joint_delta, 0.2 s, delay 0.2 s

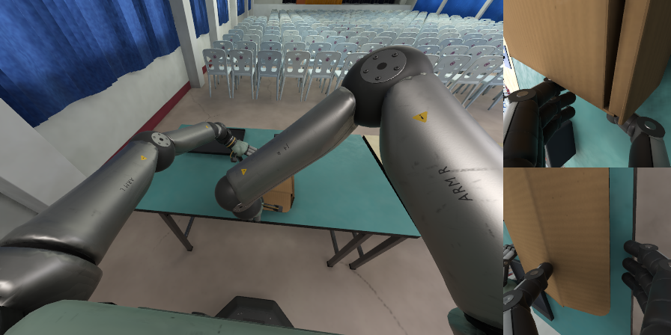R joints 114 -11 -122 114 -69 -19 38, 481 33 90, 56 -6 -83, -83 7 -56, 87, tips 0 -53 146, 23 52 147, 0 52 147, -23 53 147. L joints 85 10 -133 33 -6 64 70, 723 53 51, -7 -70 -71, 7 70 -71, 28, tips 0 24 145, 23 -22 146, 0 -22 147, -23 -22 147. Torso joints 661. Base. Head 6 46. Camera 135 10 629, 69 7 -72, 10 -99 0

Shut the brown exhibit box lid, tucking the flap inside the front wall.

R527518494476512501458502t500499500i500500500m500500500r500500500 L499499500498501500499500t500501500i500500501m500500500r500500500 T501 B500500500 E499500
